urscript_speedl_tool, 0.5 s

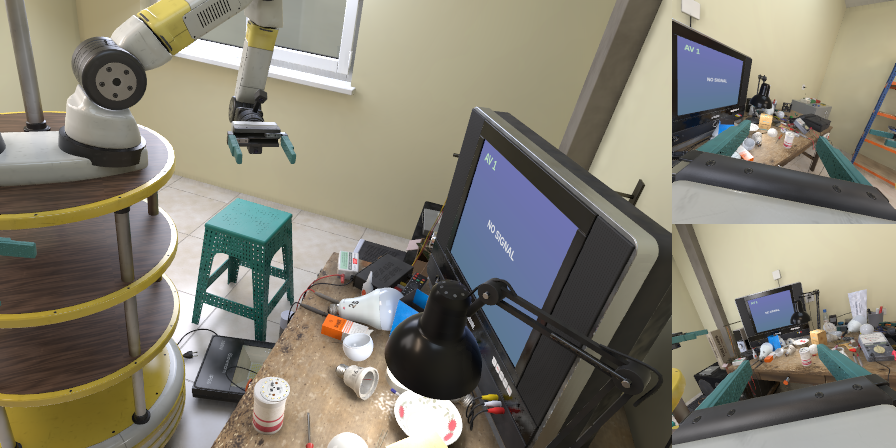R -415 468 567, 99 7 13, 13 1 -99, 110. L -100 419 1004, 34 7 -94, -94 -1 -34, 110. Camera 1371, 7 49 87, 99 -14 0

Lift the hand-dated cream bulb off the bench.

speedl(in_tool([-0.008, 0.013, 0.056, 0.03, -0.09, -0.01]), a=5) # right
rq_move(93) # right
speedl(in_tool([-0.024, -0.012, 0.055, 0.05, -0.06, -0.01]), a=5) # left
rq_move(93) # left
